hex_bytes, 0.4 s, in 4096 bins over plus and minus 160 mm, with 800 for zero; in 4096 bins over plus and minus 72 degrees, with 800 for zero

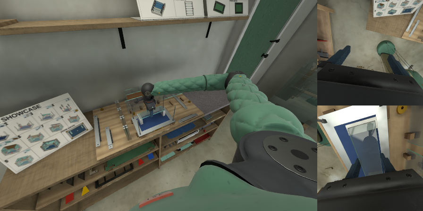R -64 592 543, 0 100 0, -46 0 89, 55. L -732 105 35, 0 100 0, 89 0 45, 110. Base. Head -27 43. Camera 1539, 0 69 72, 100 0 0

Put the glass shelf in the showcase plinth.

805804830800800800963800800800800800800000800800800800800
